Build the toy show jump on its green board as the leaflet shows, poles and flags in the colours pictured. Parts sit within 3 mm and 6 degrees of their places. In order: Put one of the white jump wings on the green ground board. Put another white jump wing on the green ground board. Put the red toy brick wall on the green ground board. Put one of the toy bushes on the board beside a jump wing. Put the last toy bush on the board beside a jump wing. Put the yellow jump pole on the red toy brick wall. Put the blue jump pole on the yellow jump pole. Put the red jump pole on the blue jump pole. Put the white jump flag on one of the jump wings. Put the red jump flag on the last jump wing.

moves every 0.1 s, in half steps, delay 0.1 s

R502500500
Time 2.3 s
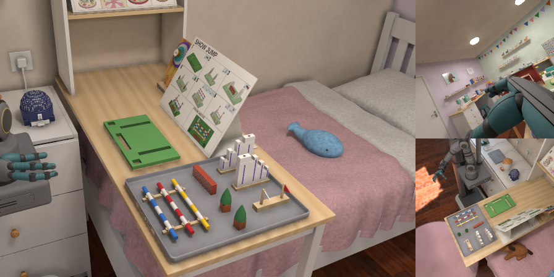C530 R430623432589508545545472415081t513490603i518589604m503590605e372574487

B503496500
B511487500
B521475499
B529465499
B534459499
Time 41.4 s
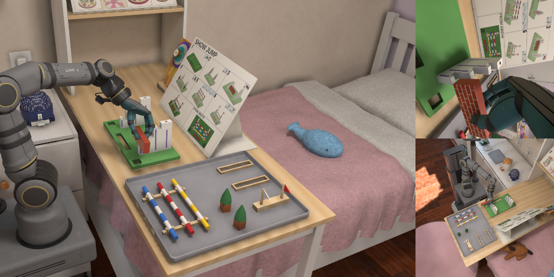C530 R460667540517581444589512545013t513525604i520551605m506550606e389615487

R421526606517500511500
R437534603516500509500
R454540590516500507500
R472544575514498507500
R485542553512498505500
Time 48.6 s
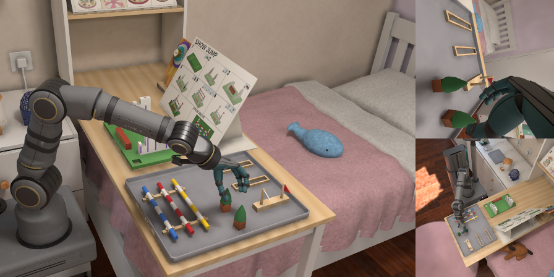C530 R531672476535588467576494565044t513510604i520567605m505568605e423616482

R506510492
hold
hold
hold
R508514500500502500500t500501500
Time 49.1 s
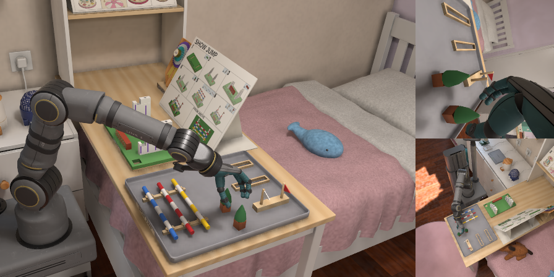C530 R532673474535588468577493564044t513510604i520567605m505568605e423616481

R514526499500504498500t500506500i499497500m500498500
R516544495t500502500i500499500m500499500
R516554489500502500500t500506500i499497500m500497500
R513560487t500499500i500501500m501500500
R513556487
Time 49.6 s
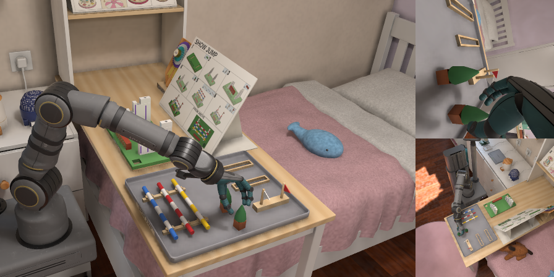C530 R534680473535588467578492563038t513515604i520565605m505566605e426617481

R512548489i500501500m500501500
R510536492e505504484
R508524496e499500486
Re496498492
hold
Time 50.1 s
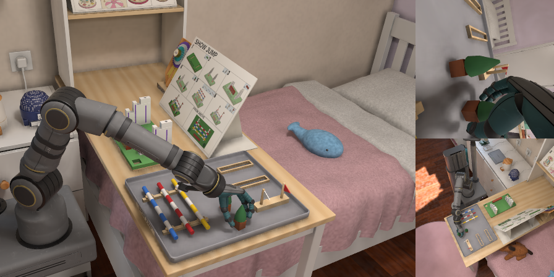C530 R535688472535588467578492563041t513513604i520566605m505566605e430619477

R504504500502498500500
hold
hold
hold
hold
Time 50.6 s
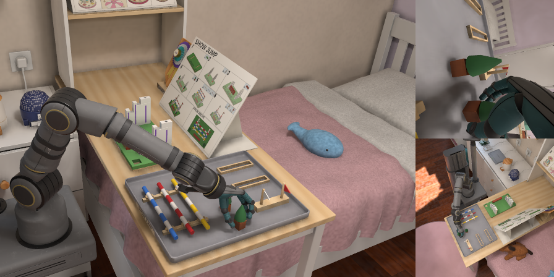C530 R535688472536588468577492563041t513513604i520566605m505566605e430619477

Rt500505500i500495500m500495500
hold
Ri500495500m500495500
Rt500504500i500495500m500495500
Ri500495500m500495500
Rt500503500i500495500m500495500
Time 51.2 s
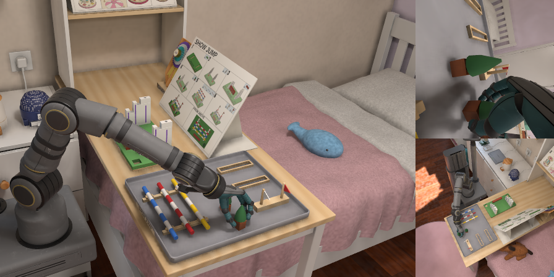C530 R535688472536588468577492563029t513518604i520559605m505560605e430619477

Rt500503500i500495500m500495500
Rt499503500i500495500m500495500
Rt499504500i500495500m500495500
Rt500501500i500499500m500499500
Rt501506499i500498499m500498499
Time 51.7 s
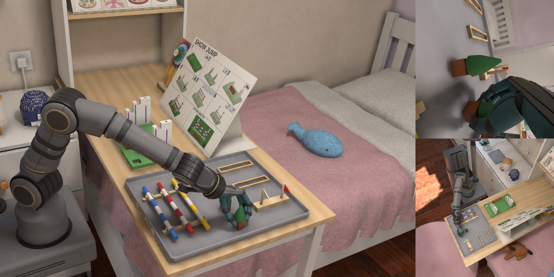C530 R535688472536588468577492563021t512520605i520553606m505554606e430619477

Rt501512497i499496498m500496497
Rt502514496i499494498m500494497
hold
R502492500498500502500t501513497i499493498m500493498
R502478500
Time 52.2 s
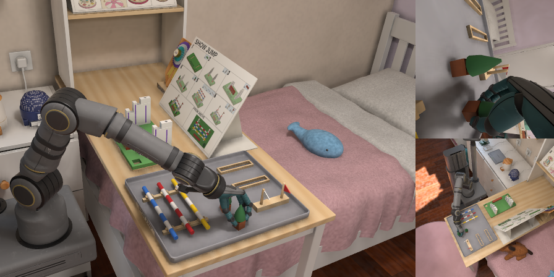C530 R535688472536588468577492563019t513522604i520554605m506554605e430619477

R504456506494502506500
R507432518491504512500
R504414534485506519500
R495406556479508525500
R482408577475510527500
